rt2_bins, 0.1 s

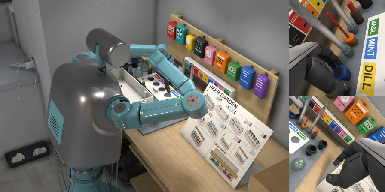R 430 -137 238, 0 0 -100, 100 0 0, 14, tips 15 26 124, 15 67 125, 6 44 74. L 678 165 30, 0 0 -100, -71 71 0, 37, tips 15 -19 124, 24 -72 125, 6 -71 125. Base. Camera -426 -1315 1193, 42 71 -57, 86 -50 1

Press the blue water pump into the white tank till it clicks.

0 128 128 135 128 128 128 216 128 128 128 128 128 128 128 128 128 128 128 135 128 128 128 174 128 120 126 128 132 127 128 129 127 128 128 128
